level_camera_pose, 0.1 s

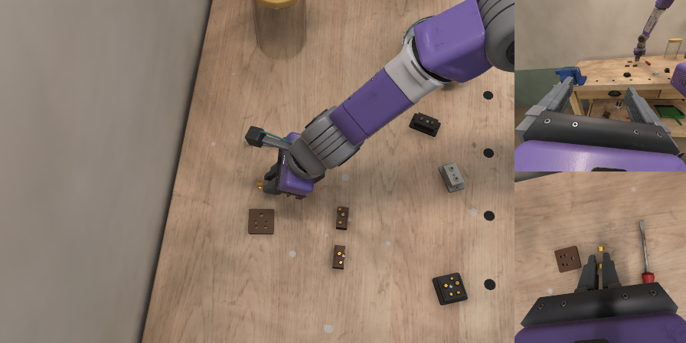R -44 942 361, -43 90 4, 11 0 99, 13. L 715 753 -28, -100 7 3, 5 28 96, 94. Camera 970, -7 92 38, 100 8 0
R489735340457590504511500599013 L679688243400507503505528596094

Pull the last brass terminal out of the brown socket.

R489737341457590505511500599000
